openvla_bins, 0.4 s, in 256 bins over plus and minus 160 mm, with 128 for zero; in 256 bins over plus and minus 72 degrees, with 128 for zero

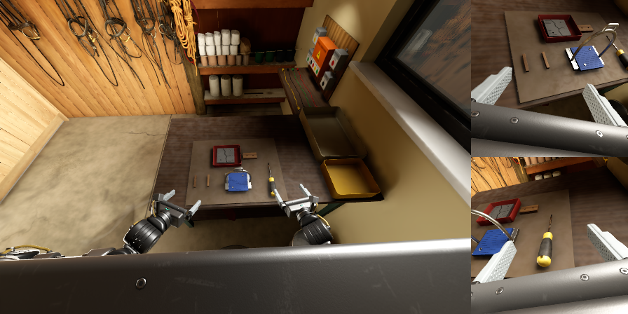R 237 146 731, -20 -55 81, 98 -18 12, 110. L -203 167 664, 30 -31 90, 93 30 -21, 110. Base. Head -2 55. Camera 818, 0 -57 -82

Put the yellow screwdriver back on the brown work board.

142 114 107 114 126 118 255 128 128 128 128 128 128 255 128 128 128 128 128
